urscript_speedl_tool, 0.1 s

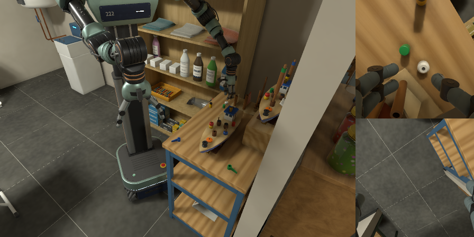R -128 434 553, 0 100 0, 92 0 39, 126, tips 0 -75 146, 12 74 147, -12 74 147. L 322 707 1142, 1 100 -4, -21 5 98, 42, tips 0 30 145, 12 -29 147, -12 -28 146. Base. Camera 785, 0 62 79, 100 0 0

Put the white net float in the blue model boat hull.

speedl(in_tool([0.000, 0.000, 0.000, 0.00, 0.00, 0.00]), a=5) # right
rq_move(0) # right
set_thumb([0.000, 0.000, 0.000]) # right
set_index([0.000, 0.000, 0.000]) # right
set_middle([0.000, 0.000, 0.000]) # right
speedl(in_tool([-0.008, 0.033, 0.090, 0.00, 0.00, 0.00]), a=5) # left
rq_move(170) # left
set_thumb([0.000, 0.000, 0.000]) # left
set_index([0.000, 0.000, 0.000]) # left
set_middle([0.000, 0.000, 0.000]) # left
set_base([0.000, 0.000, 0.00])
